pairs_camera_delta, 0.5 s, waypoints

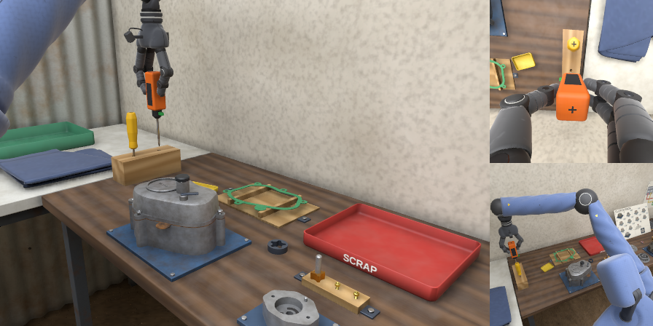R -257 -216 1186, -1 95 32, -69 -24 68, 36, tips 0 -29 176, 15 30 178, -15 30 178. Camera 1238, 0 -95 -31

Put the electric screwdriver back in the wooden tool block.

position x=+0 y=+22 z=+7 rotation rx=+0.0 ry=+0.0 rz=+0.1 grip=-15 thumb thumb_x=+0 thumb_y=+20 thumb_z=-7 index index_x=+0 index_y=-16 index_z=-5 middle middle_x=+0 middle_y=-16 middle_z=-5
